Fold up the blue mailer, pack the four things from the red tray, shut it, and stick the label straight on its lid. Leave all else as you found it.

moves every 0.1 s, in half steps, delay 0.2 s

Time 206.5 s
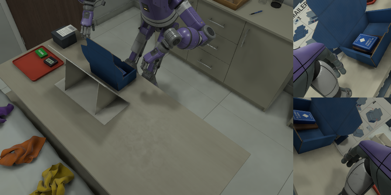C551 R421750582500600500476500403083t515498624i520595625m503595625r487595621e399727671 L509748503500600500596500529032t515477624i521430625m504429625r487429622e588728548

B499510483
B499504492
hold
hold
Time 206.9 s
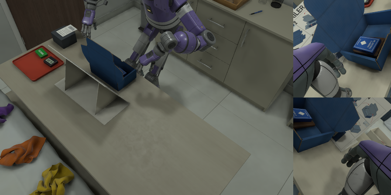C551 R421750584500600500471500404083t515498624i520595625m503595625r487595621e406727675 L505748500500600500597500524032t515477624i521430625m504429625r487429622e586728540

hold
hold
hold
hold
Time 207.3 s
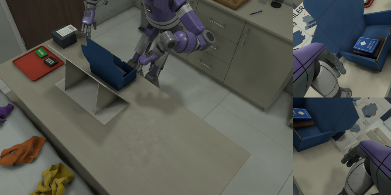C551 R421750584500600500471500404083t515498624i520595625m503595625r487595621e405727675 L505748501500600500597500524032t515477624i521430625m504429625r487429622e586728541

R464502480500506500500t500503500i501497500m501498500r500497500
R428504458500512500500t500504500i500498500m501499500r500495500
R415504450500516500500t501518501i500490501m500495500
R415504450500516500500t500503500i500497500
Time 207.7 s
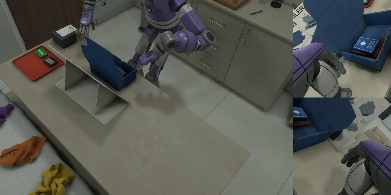C551 R414751580500600500467500406079t515500624i521593625m504594625r487593621e405728672 L505748501500600500597500524032t515477624i521430625m504429625r487429622e586728541

R413504450500516500500t500513500i500492500m500495500
R413504450498516502500t499494499i500502499m500499500
R415508450498516502500
R417510448500516502500i500504500
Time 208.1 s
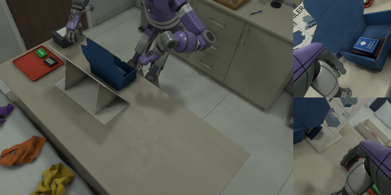C551 R396751569501600500456501410062t515511625i521586625m504589625r487591621e403728662 L505748501500600500597500524032t515477624i521430625m504429625r487429622e586728541

R417516448500514502500
R419522449500514502500
R421530447498514502500
R424536445498512502500
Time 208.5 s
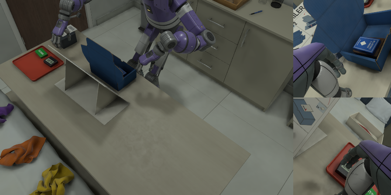C551 R378755558501600501447501415072t514504624i521590625m504590625r487591621e403728649 L505748501500600500597500524032t515477624i521430625m504429625r487429622e586728541

R426540443500512502500
R431538448500512504500
R459524467
hold
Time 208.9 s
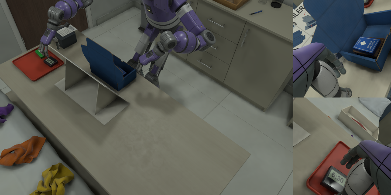C551 R363763547501600501439501420072t514503624i521590625m504590625r487591621e405726634 L505748501500600500597500524032t515477624i521430625m504429625r487429622e586728541

R498502500
hold
R498506500t501502500i500498500m500499500r500498500
R494530499500502500500t501506500
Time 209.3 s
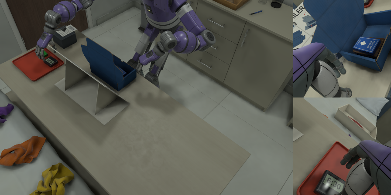C551 R361764545500600500439500421072t514503624i521590625m504590625r487591621e405725632 L505748501500600500597500524032t515477624i521430625m504429625r487429622e586728541

R492554499t500501500
R494558499m500499500
R498542500t500498500
R500530500
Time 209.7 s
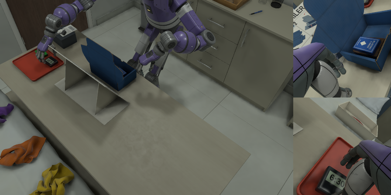C551 R359774545500600500438500421068t515505624i521589625m504589625r487589621e407728631 L505748501500600500597500524032t515477624i521430625m504429625r487429622e586728541

R500520500
R500510500
hold
hold
